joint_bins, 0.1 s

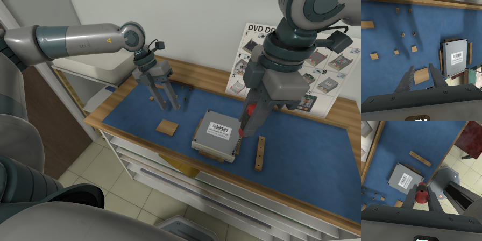R joints 116 21 -91 123 -65 84 -11, 413 -24 203, 0 0 -100, -93 -37 0, 32. L joints 93 63 -91 120 -75 71 54, 506 238 79, -1 -40 -92, -2 -92 40, 50. Torso joints 589. Camera 126 32 509, 59 25 -77, 39 -92 0

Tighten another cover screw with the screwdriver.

124 128 133 128 127 133 87 45 128 128 128 128 128 128 128 100 128
